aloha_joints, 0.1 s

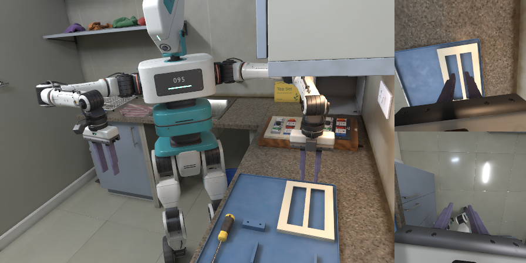R joints 106 63 -100 111 98 -91 -95, 420 -301 174, 0 0 -100, -61 -79 0, 46. L joints 95 45 -105 63 99 -82 -13, 571 374 104, -1 0 -100, 51 86 -1, 30. Torso joints 381. Base. Camera 1340 -58 666, -92 8 -39, 14 98 -11
[1.661, 0.783, -1.824, 1.106, 1.720, -1.437, -0.229, 0.23, 1.847, 1.104, -1.751, 1.941, 1.711, -1.587, -1.662, 0.36, 0.381, 0.000, 0.000, 0.000]

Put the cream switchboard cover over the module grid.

[1.610, 0.783, -1.821, 1.105, 1.700, -1.384, -0.229, 0.23, 1.846, 1.105, -1.751, 1.941, 1.712, -1.587, -1.663, 0.36, 0.381, 0.000, 0.000, 0.000]
